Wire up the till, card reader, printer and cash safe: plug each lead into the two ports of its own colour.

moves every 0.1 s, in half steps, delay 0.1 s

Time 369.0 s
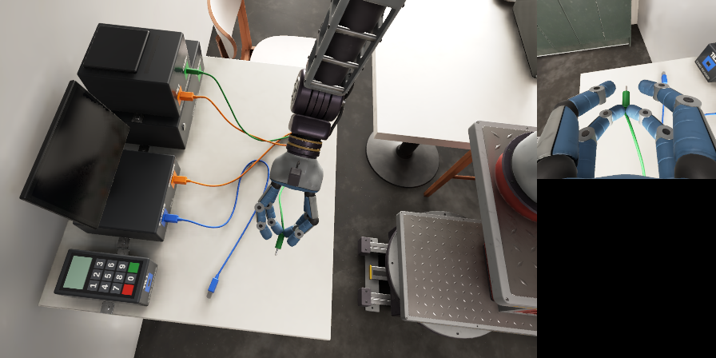C566 R515655297477560423404500528028t518479647i518523646m482506646r482490647e552527339

R527424571497524499500
R523428578497528499500
R521432581498530501500
R517440588498534501500
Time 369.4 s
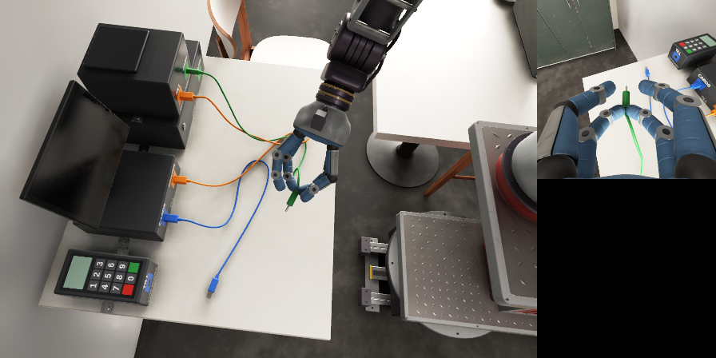C566 R520639313463558428411500546028t518479647i518523646m482506646r482490647e569513346

R512450590498536501500
R505464594498538501500
R498476593498538501500
R490492592498540501500
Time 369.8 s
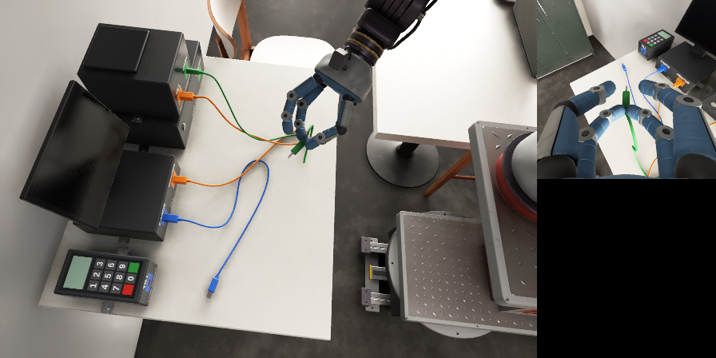C566 R522628333445557439426500567028t518479647i518523646m482506646r482490647e584505351

R483504591499540503500
R476520590501538502500
R470530591501538502500
R464542590499536503500
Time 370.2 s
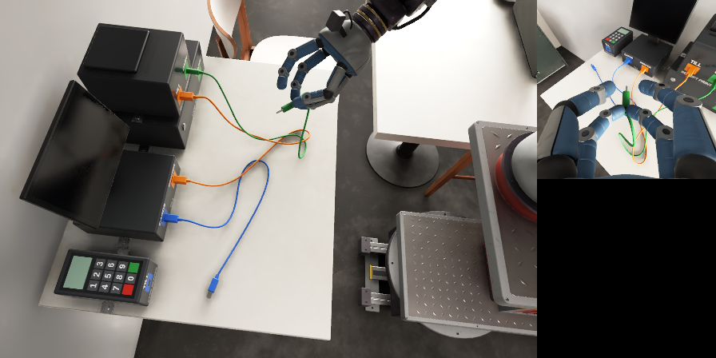C566 R518628353429556456448500585028t518479647i518523646m482506646r482490647e588506357

R463550586499534503500
R457558580501532502500
R455562576501530502500
R454566573501528502500
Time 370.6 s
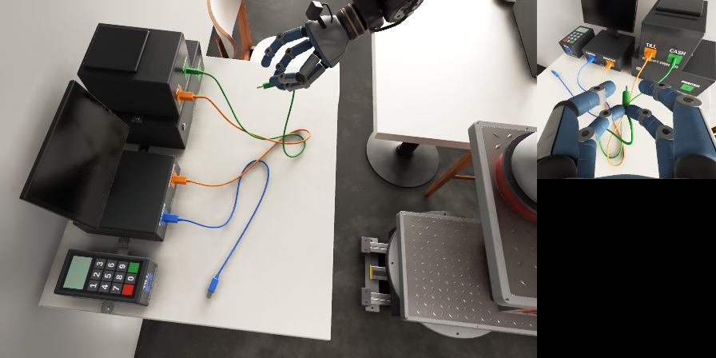C566 R510638372420554475470500595028t518479647i518523646m482506646r482490647e581515367

R453568571501526502500
R451570567501524502500
R450572565500524500500
R446572563500522500500
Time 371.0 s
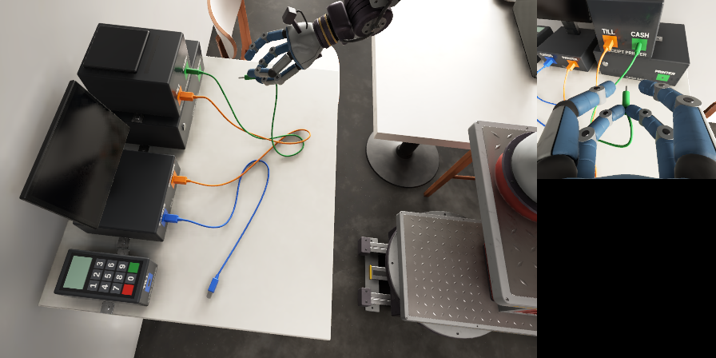C566 R500652387416553490489501599028t518479647i518523646m482506646r482490647e571529375

R445572559501522502500
R444570553501518502500
R445564546503514501500
R453550535
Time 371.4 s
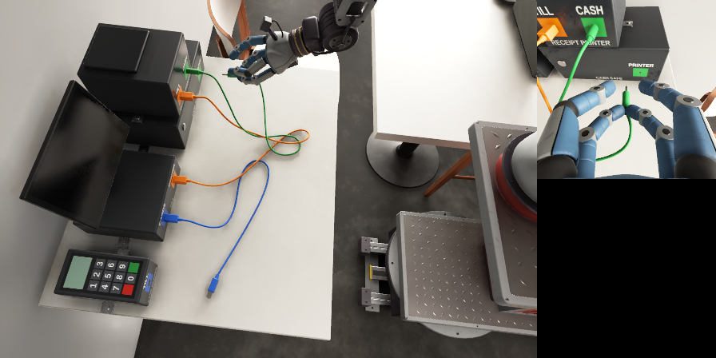C566 R488667401415553502503501600028t518479647i518523646m482506646r482490647e562544380

R465534520500504500500
R479516508500502500500
hold
hold
